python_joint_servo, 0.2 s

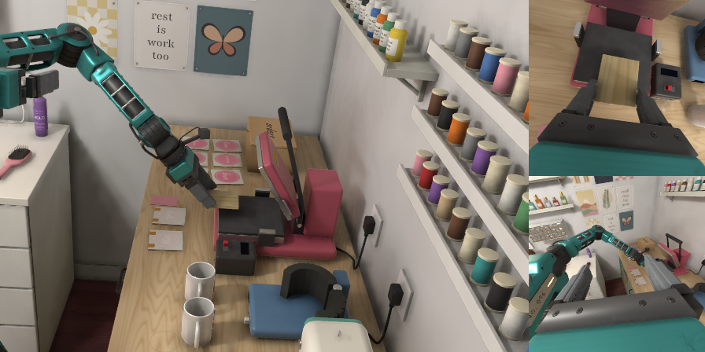R joints 59 29 -9 124 -73 78 -5, 334 -58 529, 5 98 -20, 100 -4 6, 94. L joints 92 59 -122 90 -135 34 71, 590 380 114, 66 8 -74, 12 -99 0, 70. Torso joints 164. Camera 727 -907 869, -1 88 -47, 99 7 11
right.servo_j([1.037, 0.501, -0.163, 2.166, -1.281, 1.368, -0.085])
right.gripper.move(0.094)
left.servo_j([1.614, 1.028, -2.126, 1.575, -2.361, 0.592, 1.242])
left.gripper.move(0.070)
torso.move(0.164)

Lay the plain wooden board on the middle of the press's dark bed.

right.servo_j([1.047, 0.501, -0.164, 2.161, -1.279, 1.369, -0.081])
left.servo_j([1.584, 0.922, -2.140, 1.366, -2.224, 0.495, 1.133])
left.gripper.move(0.061)
torso.move(0.161)
